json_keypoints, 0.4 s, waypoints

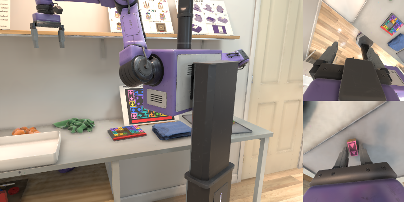R 306 -534 37, 0 0 -100, 65 -76 0, 34. L 443 408 539, 0 0 -100, 0 -100 0, 94. Base. Camera -539 753 526, 70 -67 -23, -69 -72 0
{"right": {"points": [305.7, -534.8, 156.9, 288.3, -513.7, 37.0, 323.6, -555.1, 36.9]}, "left": {"points": [442.5, 408.1, 659.2, 442.5, 351.1, 539.2, 442.5, 465.1, 539.2]}, "base": [0.0, 0.0, 0.000]}

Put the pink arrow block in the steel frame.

{"right": {"points": [305.0, -534.1, 153.0, 287.6, -513.0, 33.0, 323.0, -554.4, 33.0]}, "left": {"points": [442.5, 408.3, 659.1, 442.4, 351.3, 539.1, 442.5, 465.3, 539.1]}}
